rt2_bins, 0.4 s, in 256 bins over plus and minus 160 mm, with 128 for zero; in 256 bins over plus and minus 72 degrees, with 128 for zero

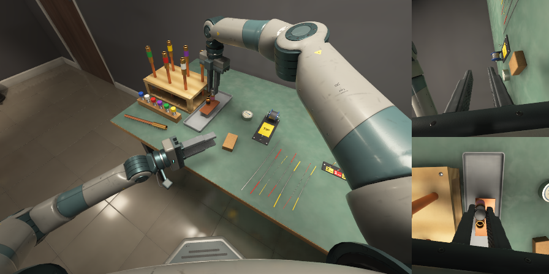R 798 -77 101, 0 0 -100, -72 -69 0, 23. L 488 -46 116, 40 -92 0, 0 0 -100, 32. Camera 132 -3 580, 62 -4 -78, -6 -100 0

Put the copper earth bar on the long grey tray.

0 130 130 109 128 128 130 255 128 129 128 128 128 128 192
